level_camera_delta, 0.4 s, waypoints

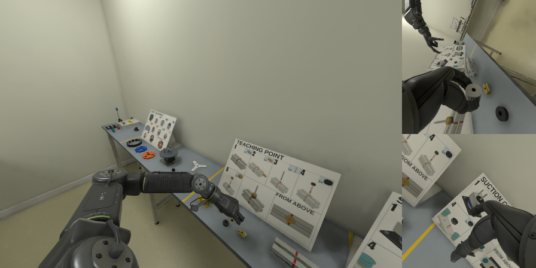R 478 375 113, 0 100 0, 68 0 73, 81, tips 13 -11 103, 20 89 104, 5 90 105, -8 33 56, -18 33 50. L 128 519 345, 40 90 17, -74 21 64, 27, tips 13 -20 104, 20 -60 105, 6 -59 105, -8 -35 48, -18 -35 43. Base. Head 43 24. Camera 591, 0 41 91, 100 0 0

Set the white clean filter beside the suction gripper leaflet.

R500500500t500500500i500500500r499500500l500500501 L491489504468479512485t501485496i499509498m500507498r499499499l500499499 B500500500
